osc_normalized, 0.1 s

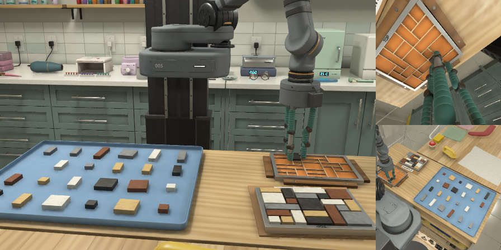R 347 386 29, 1 0 -100, 0 -100 0, 36. Base. Camera 1324 215 406, -95 -12 -30, -12 99 0

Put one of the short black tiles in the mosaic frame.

[0.000, 0.000, 0.000, 0.000, 0.000, 0.000, 0.29, 0.000, 0.000, 0.000]
